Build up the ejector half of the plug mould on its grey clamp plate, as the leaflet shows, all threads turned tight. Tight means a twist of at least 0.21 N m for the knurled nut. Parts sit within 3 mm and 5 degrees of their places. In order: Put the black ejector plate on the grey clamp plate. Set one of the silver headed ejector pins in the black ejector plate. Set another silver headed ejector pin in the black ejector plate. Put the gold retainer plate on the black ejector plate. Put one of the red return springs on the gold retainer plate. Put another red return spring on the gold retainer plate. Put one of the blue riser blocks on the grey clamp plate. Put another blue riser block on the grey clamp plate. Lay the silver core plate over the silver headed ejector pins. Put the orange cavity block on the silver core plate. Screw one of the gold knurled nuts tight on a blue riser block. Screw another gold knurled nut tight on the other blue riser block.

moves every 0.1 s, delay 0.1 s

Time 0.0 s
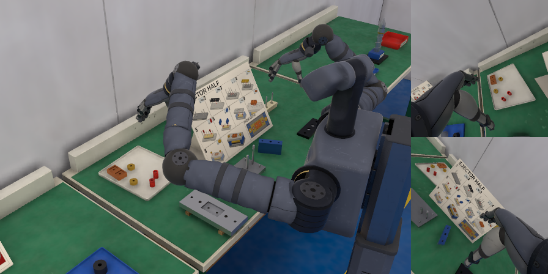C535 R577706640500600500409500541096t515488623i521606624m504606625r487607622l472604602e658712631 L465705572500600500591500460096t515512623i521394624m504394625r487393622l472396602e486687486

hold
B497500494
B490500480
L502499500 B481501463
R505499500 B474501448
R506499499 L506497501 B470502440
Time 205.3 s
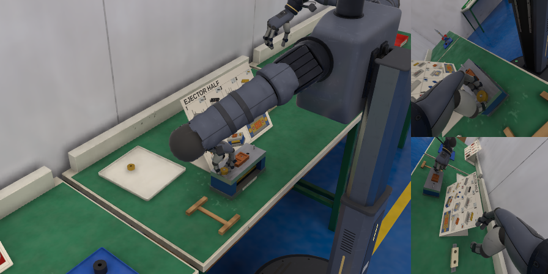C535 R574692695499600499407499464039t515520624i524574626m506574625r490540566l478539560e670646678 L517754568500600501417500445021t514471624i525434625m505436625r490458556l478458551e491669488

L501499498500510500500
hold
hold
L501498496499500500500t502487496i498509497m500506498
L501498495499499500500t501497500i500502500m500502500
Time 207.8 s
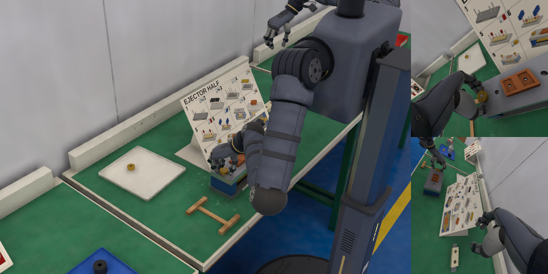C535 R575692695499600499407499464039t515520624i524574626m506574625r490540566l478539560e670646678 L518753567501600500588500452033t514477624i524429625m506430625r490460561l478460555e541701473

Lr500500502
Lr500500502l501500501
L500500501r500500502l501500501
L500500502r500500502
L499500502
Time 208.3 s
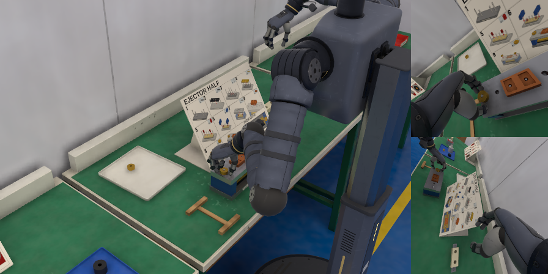C535 R575692694499600499407499464039t515520624i524574626m506574625r490540566l478539560e670646678 L518753567500600500588500452033t515477624i523429625m506429625r490460565l479461559e542701474

hold
hold
hold
Lt500496500i500505500m500504500
hold
Li500505500m500505500
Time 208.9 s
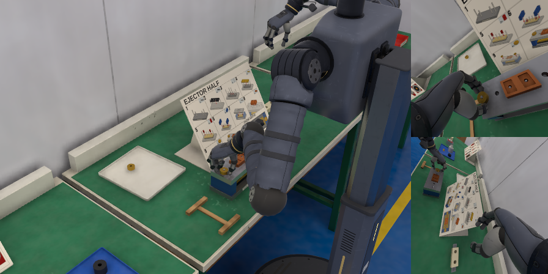C535 R575692694499600499407499464039t515520624i524574626m506574625r490540566l478539560e670646678 L518753568500600500588500452029t515475624i523431626m506431625r490460566l479461559e542702474

Lt500502500i500505500m500505500
Li500501500
Lm500505500
Lm500505500
Lt501499500i500502499m500500499
Lt501491499i500506499m500503498r500500499l500500499
Lt502484497i499509498m500506497r500500497l500500497
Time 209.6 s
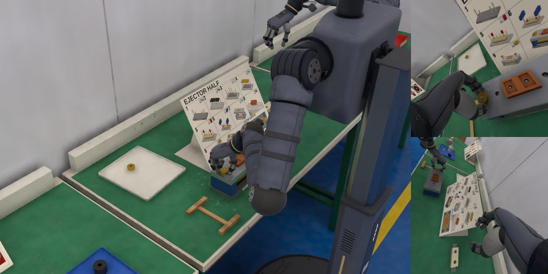C535 R575692694499600499407499464039t515520624i524574626m506574625r490540566l478539560e670646678 L517753568500600500588500452026t515477624i524434626m506437626r490460566l479461559e541702474

L501500500500507500500t501486497
L501500500500520500500t501486496i498509497m500507497r500500497l501500497
L500500500500530500500r500500497l501499498
L500500500500533500500t501485496i499510497m499508497l501499498
L500500499500534500500t501483495i499511497m499509497r500500497l500500498
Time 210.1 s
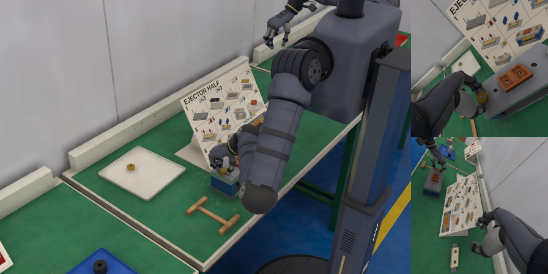C535 R575692694499600499407499464039t515520624i524574626m506574625r490540566l478539560e670646678 L517753568500600500572500431022t515474624i523435625m506438625r490460562l479460556e533695470

L501499499500534500500t501481494i498512496m500509496l500500498
L501500499500533499500t501481494r500499497l500500498
L501500499500533499500m500510496l500499498
L501500499500534499500
L501500499500534499500r499499499l500499499
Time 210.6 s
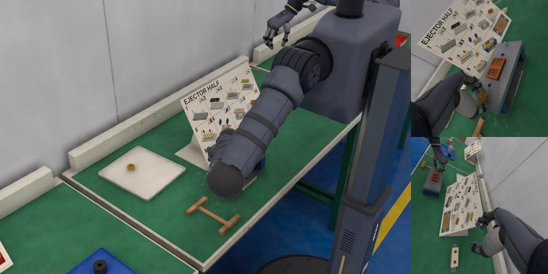C535 R574692694499600499407499464039t515520624i524574626m506574625r490540566l478539560e670646678 L517753568500600499517500402021t515473624i523435625m506437625r490459558l479460552e512680468

L500499498500533499500
L500500498500533500500
L500500498500533500500i499513496r500499499
L500500498500534499500
L500500498500534499500
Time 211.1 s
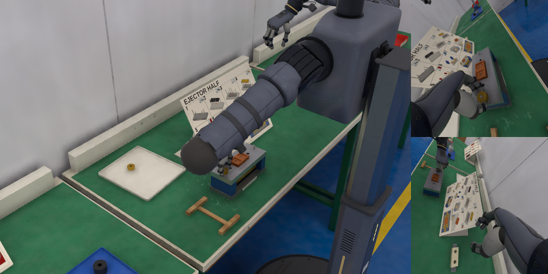C535 R575693695499600499407499464039t515520624i524574626m506574625r490540566l478539560e670646678 L517753568499600500457500410021t515472623i524435625m506437625r490459557l478459551e498670477

L500499498500534500500
L500499498499534500500
L500500498499534500500
L500499498499527500500
L500499498499514500500
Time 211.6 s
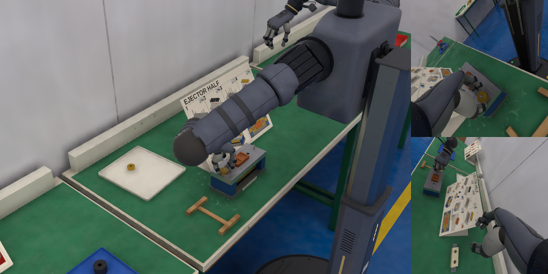C535 R575692695499600499407499464039t515520624i524574626m506574625r490540566l478539560e670646678 L518753568500600500412500453021t515472623i525435625m506437625r490458556l478459551e493672488

hold
hold
L499499495t500486496i498510497m500508496r500499500
L499499494500500500500t500495499i499503499m500503499
L499499494500496500500t500501500i500499500m500499500r500501500
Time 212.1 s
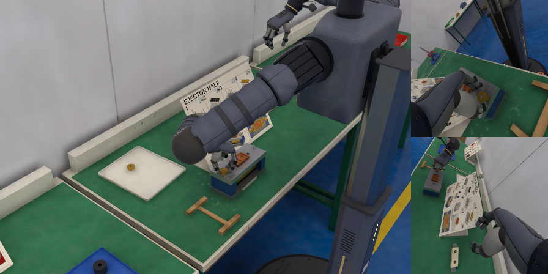C535 R575692695499600499407499464039t515520624i524574626m506574625r490540566l478539560e670646678 L518753568500600500407500463021t516472623i524435625m506437625r490458556l478459551e492673491

L499499495499489500500t501503500i500498500m500499500r500501500
L499500495499476500500t501504500i500498500m500498499
L499500496500464500500t500504500i500497500m500498499
L500500498500459501500t500502500
L500500499500460501500i500498500
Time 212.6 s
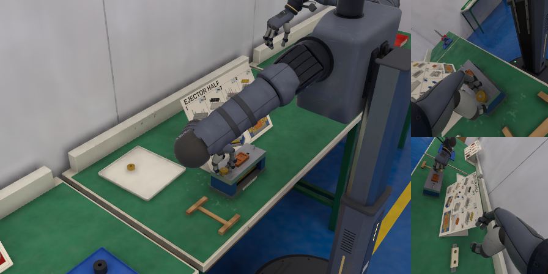C535 R575692694499600499407499464039t515520624i524574626m506574625r490540566l478539560e670646678 L517753567500600500425500434031t516476624i524431626m506430626r490458556l478459551e495671483

L499500500500474500500m500504499
hold
Lm500505499
Li500501500
L500500500m500505498
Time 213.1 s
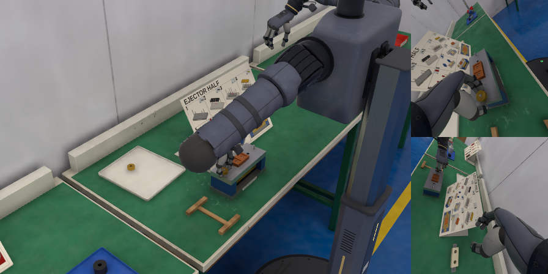C535 R575692694499600499407499464039t515520624i524574626m506574625r490540566l478539560e670646678 L517753567500600500455500411033t516477623i524429626m506430626r490458556l478459551e497669477

L500500501
L499500502
L499499502m500504499
hold
hold
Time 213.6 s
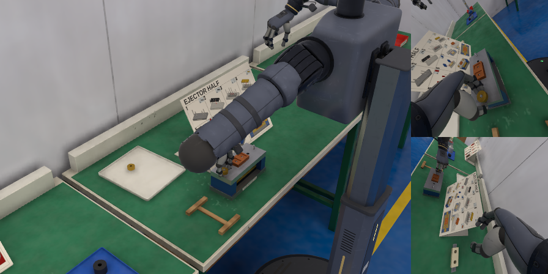C535 R575692694499600499407499464039t515520624i524574626m506574625r490540566l478539560e670646678 L517753568500600499455500411031t516477623i524430626m506433624r490458556l478459551e497669477

hold
Lt499497501i499506500m500499501r500501510l501502508
hold
Lt499497501i499504500
Lt500495500i500501499m500499500r500500502
Lt500495500
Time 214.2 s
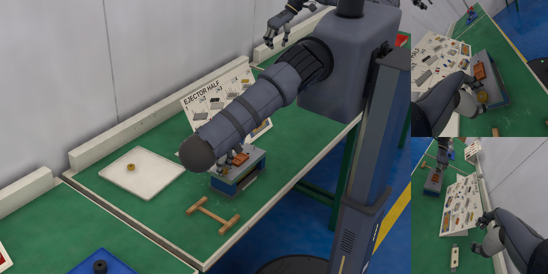C535 R575692694499600499407499464039t515520624i524574626m506574625r490540566l478539560e670646678 L517753568500600500455500411027t515474624i524432626m506432625r490460566l479461559e497669477

Lt500497500
Lt501491498i499509499m500505499r500500499
Lt502482494i498514497m500510497r500500497l500500497
Lt503473489i497519494m500514494
Lm500512495r500500497
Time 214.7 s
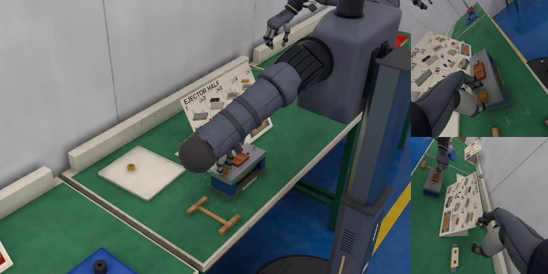C535 R575692694499600499407499464039t515520624i524574626m506574625r490540566l478539560e670646678 L517753568500600500455500411022t515471624i524433626m506434625r490460565l479461559e497669477

L500500500500504500500t502479493i498515496m500509497r500500497l501500498
L500500500500514500500t502481494i498514496r500500497l501499498
L500500500500521500500r500500497l501499498
L500500500500524500500t501478492i497515495r500500497l500500498
L501500499500525500500t501475491i497517495m499510496l500500498
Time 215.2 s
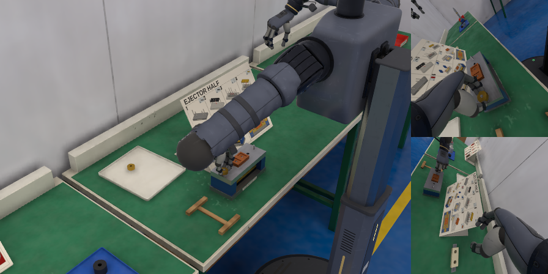C535 R575692694499600499407499464039t515520624i524574626m506574625r490540566l478539560e670646678 L517753568500600500440500420021t517471624i525433626m506435625r490460560l479460555e496670480

L501500499500525500500t500472489i497518494m499511495r500499497l500500498
L501500499500524500500l500499498
L501500499500524500500m500510496
L501500499500520500500t498473489m501510496r499499499
L501500498499511500500
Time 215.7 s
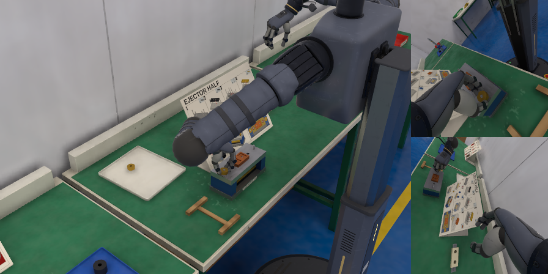C535 R574692694499600499407499464039t515520624i524574626m506574625r490540566l478539560e670646678 L517753568500600500411500455020t519470624i523433626m505436624r490459557l479459551e493673489

hold
Lt495473490r500498499l500499500
L501500497500500500500
hold
hold
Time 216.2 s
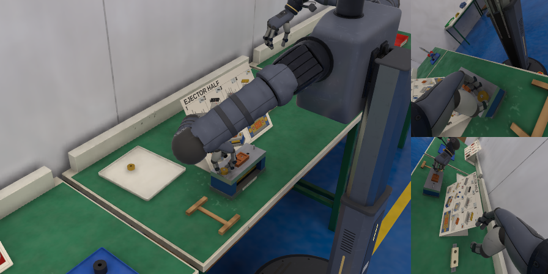C535 R575692695499600499407499464039t515520624i524574626m506574625r490540566l478539560e670646678 L517753568500600500407500463020t519470624i523433626m505437624r490457556l478458551e492673491

L501500496t496485495i499510497m501505498
L500501495t500499500i500501500m500501500
L500501495499496500500t500501500i500499500m500499500
L501501495499489500500t500503500i500498500m500498500
L500501496500475500500t500504500i500497500m500497500
L500501497500463500500t500506500i500496500m500495500r500501502l500501501
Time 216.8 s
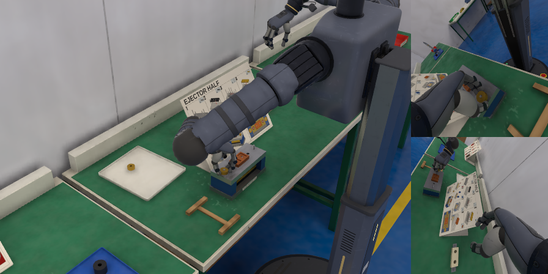C535 R575693695499600499407499464039t515520624i524574626m506574625r490540566l478539560e670646678 L518753568500600500412500452026t519473624i523431626m505433625r490457556l478458551e493673489

L499500498500459501500t498504500i500498500m501495500r500502504l500502503
L499499500500460501500t497503500i500500499r500503505l501502506
L500499501501473500500t497501500m502499499r500501506l500501504
L500499501l500500502
L499499501m500501500r500499503l500500502
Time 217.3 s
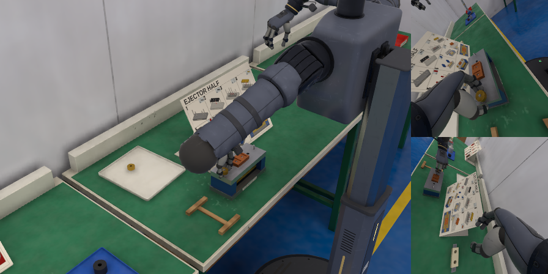C535 R575692694499600499407499464039t515520624i524574626m506574625r490540566l478539560e670646678 L518754567500600499455499411035t516478624i524429625m506427625r490459562l478460556e498669477

Lr500500502
Lm500502500r500500502
Lm500501500l501500501
Lr500501501
L500500502
L500500503l500501501
hold
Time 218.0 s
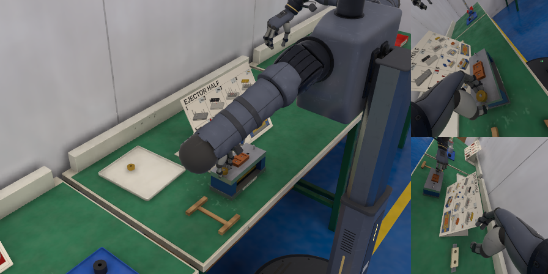C535 R575692694499600499407499464039t515520624i524574626m506574625r490540566l478539560e670646678 L517753567500600500455500411034t515478624i524429625m506428625r490460566l479460559e498669477

hold
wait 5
L500500499t500495500i500504500m500504500
hold
Lt500495500i500504500m500504500
Lt499496500i500499500m500504500
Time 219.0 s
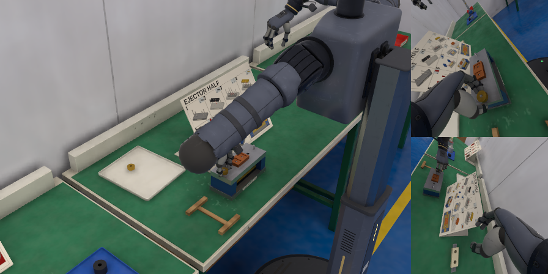C535 R575692694499600499407499464039t515520624i524574626m506574625r490540566l478539560e670646678 L517753568500600500455500411028t516474624i524431625m506431625r490460566l479461560e498669477

Lt499496500m500505500
Lt499500500i500501500m500501500
Lt501490497i499506499m500504498r500500499l500499499
Lt502480493i499511497m500509496r500500497l501500497
Lt503473489i498514496m499513494l501500497
Lt502481493i499511497m499510496r500500497l501499497
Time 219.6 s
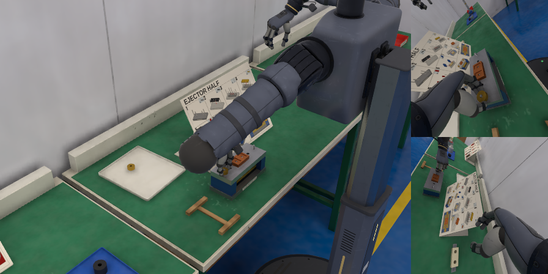C535 R575692694499600499407499464039t515520624i524574626m506574625r490540566l478539560e670646678 L517753568500600500455500411022t515470624i524432625m506434625r490460565l479461558e498669477

L500500500500504500500t502483495i499509498m500509497r500500497l501499497
L500500500500514500500r500500497
L500500500500521500500t501483495r500500497l500500498
L501500500500524500500t500482494i498511497r500500497l500500498
L501500500500525500500t498479492i498512496m500510496l500500498
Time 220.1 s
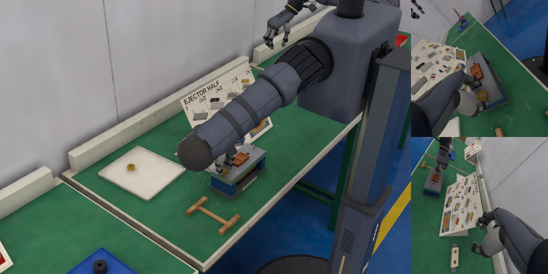C535 R575692694499600499407499464039t515520624i524574626m506574625r490540566l478539560e670646678 L517753568500600500440500420021t518470624i524432625m506435625r490460560l479460554e496670480

L501500499500525500500t497476491i498514496m500510496r500499498l500499498
L502499498500525500500t495475491i499515496m500510496
L502499498499525499500t493476491
L503500497499520499500r499499499l500499499
L503499496499511500500
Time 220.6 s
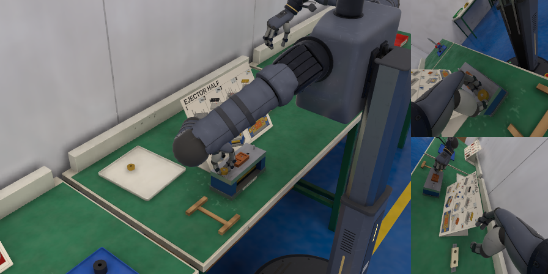C535 R574693695499600499407499464039t515520624i524574626m506574625r490540566l478539560e670646678 L517753569500600501411500455020t519469624i523430625m505437625r491459557l479459551e493673489

hold
Lt495477491i499517495r500498499
hold
Lt497487496i499509498m500504498r500499500
Lt500499500i500501500m500501500r500501500
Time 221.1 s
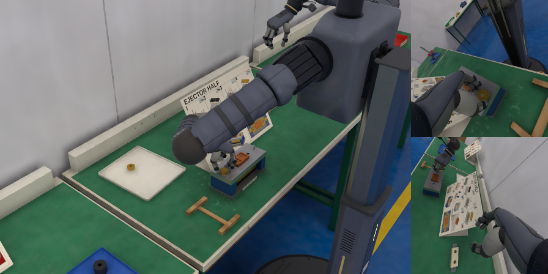C535 R574693695499600499407499464039t515520624i524574626m506574625r490540566l478539560e670646678 L517753569500600500407500463020t518469624i523430625m505437625r490457556l478458551e492674491

L503498495t500501500i500499500m500499500
L503497495t500502500i500497500m500497500r500501500
L502498496t500503500i500496500m501496500
Lt500507500i500494500m501493500r500501502l500501501
Lt498507500i500498500m501493500r500499504l501503503
Li501501500m501494500r500501504l500502505
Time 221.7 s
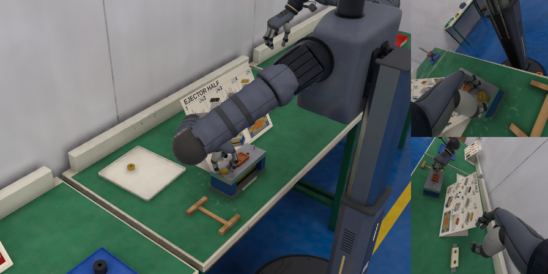C535 R575692694499600499407499464039t515520624i524574626m506574625r490540566l478539560e670646678 L518753568500600500407500464031t518474624i523425626m505431625r490459557l478458551e492673490

Lt498502500m501498500r500501503
Lr500502504l500500502
L500498500t499504500i500498500m500498500l500499503
L500492500t499504500i500497500m500497500
L499486500500499500500m500497500r500500502l501500502
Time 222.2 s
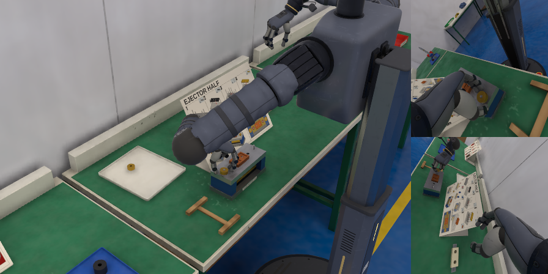C535 R575692694499600499407499464039t515520624i524574626m506574625r490540566l478539560e670646678 L517752568500600500407500464039t516480624i524426626m507426625r490461563l478461556e492673490

L492483503500495500500
L484483506500491500500l500500501
L475490509500487500500r500499501l500501501
L470498511500483500500
L469502511500481500500r500499501
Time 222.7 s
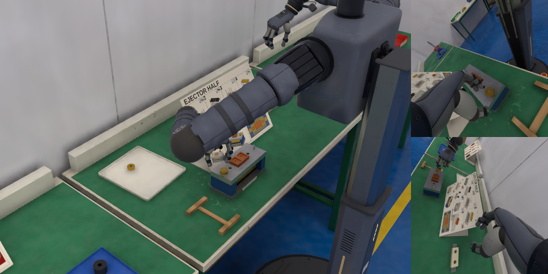C535 R575692694499600499407499464039t515520624i524574626m506574625r490540566l478539560e670646678 L511745570500600500412500452045t515483624i524423626m506423625r490460565l478460559e491670488

L471503510500481500500
L473502510501482500500
L474502509501482500500
L475501509500482501500
L476502509500482501500e498497501
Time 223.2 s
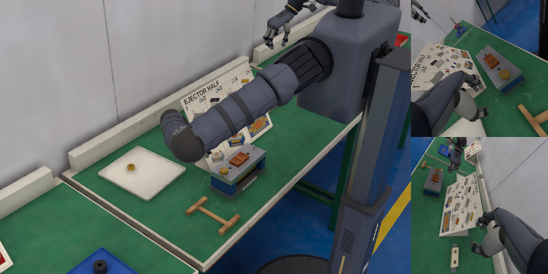C535 R575692694499600499407499464039t515520624i524574626m506574625r490540566l478539560e670646678 L495746576501600500434501425045t515483624i524423626m506423625r490460566l479461559e492670488

L476502509500481500500
L477502508500481500500
L478501508500482501500
L478501508500482501500
L478501508500481500500
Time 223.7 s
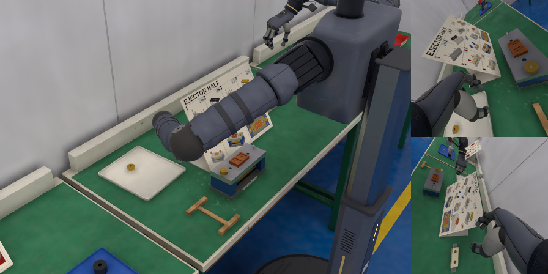C535 R575692694499600499407499464039t515520624i524574626m506574625r490540566l478539560e670646678 L482747580500600499464500407045t515483624i524423626m506423625r490460566l479461559e491669489

L478502508500481500500
L479502508501482501500
L479501507500482501500
L478501507500482500500
L478501508500481500500
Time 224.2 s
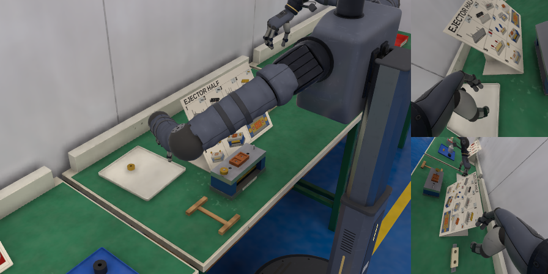C535 R575692694499600499407499464039t515520624i524574626m506574625r490540566l478539560e670646678 L470748585500600500499500400045t515483624i524423626m506423625r490460566l479461559e490670491

L478502508500481501500
L478501508500482501500
L478502508500482500500
L478502508500481500500
L478502508500481501500
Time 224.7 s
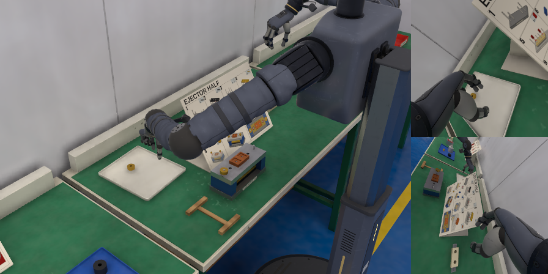C535 R575692694499600499407499464039t515520624i524574626m506574625r490540566l478539560e670646678 L458749589501600500534500406045t515483624i524423626m506423625r490460566l479461559e490673496

L477501508500481501500
L476501509500481500500
L476502509500482500500
L475504510500482501500e500507522
L474507510500481501500
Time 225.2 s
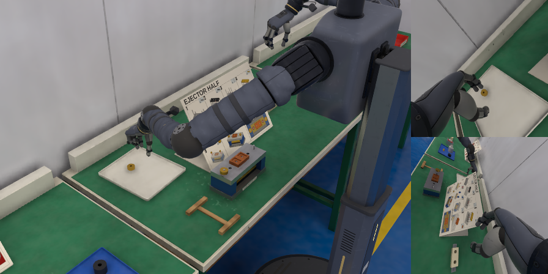C535 R575692694499600499407499464039t515520624i524574626m506574625r490540566l478539560e670646678 L445750594501600500564500423045t515483624i524423626m506423625r490460566l479461559e491679505

L475512509500481501500
L478519508500482500500
L483526506500482500500
L488530504500483501500
L495529502499489501500
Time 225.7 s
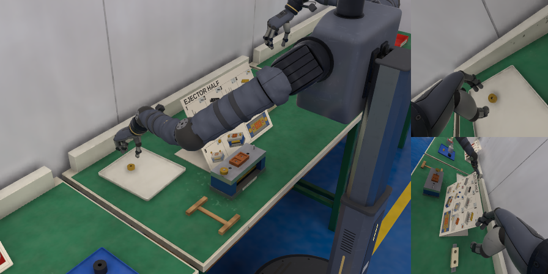C535 R575692694499600499407499464039t515520624i524574626m506574625r490540566l478539560e670646678 L432758598501600501587499451045t515483624i524423626m506423625r490460566l479461559e493684521

L499524501
L500514500
hold
hold
hold
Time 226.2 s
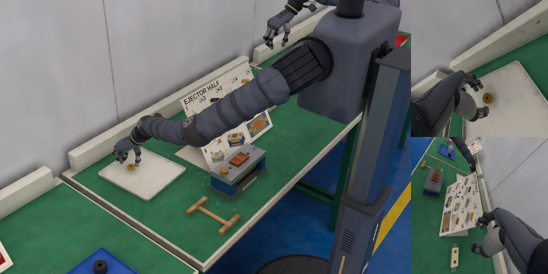C535 R575692694499600499407499464039t515520624i524574626m506574625r490540566l478539560e670646678 L431768599500600500591500459045t515483624i524423626m506423625r490460566l479461559e497688529

L501508501
L501515502
L501515502
L500511501
L500506501
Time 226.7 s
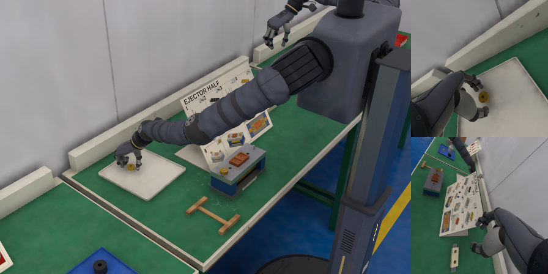C535 R575692694499600499407499464039t515520624i524574626m506574625r490540566l478539560e670646678 L431774600500600500591500459045t515483624i524423626m506423625r490460566l479461559e498689533

L500502500
hold
hold
Lt500495500i500506500m500505500
hold
Lt500495500i500506500m500505500
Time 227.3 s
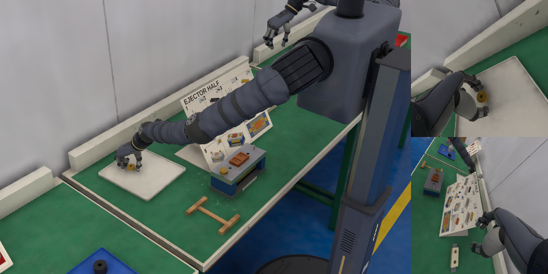C535 R575692694499600499407499464039t515520624i524574626m506574625r490540566l478539560e670646678 L431775600500600500591500459040t515481624i524426626m506425625r490460566l479461559e499689535

Lt500496500i500506500m500505500
Lt500496500i500506500m500505500
Lt500496500i500506500m500505500
Lt500496500i500507500m500505500
Lt499500500i500502500m500505500
